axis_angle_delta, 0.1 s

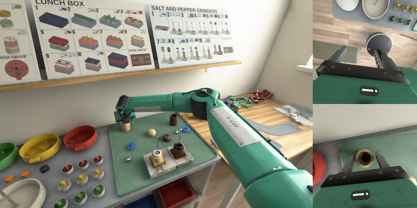R 809 -94 62, 49 -1 -87, 0 -100 1, 66. L 336 383 335, 0 0 -100, 0 -100 0, 110. Base. Head -22 30. Camera 139 -32 566, 80 -32 -50, -37 -93 0

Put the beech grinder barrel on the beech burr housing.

right position: 0.0 0.0 -0.4
left position: 0.0 0.0 0.0; rotation: 1.00 -0.07 0.02 0.1
base: 0.0 0.0 0.0
head: 0.0 0.1
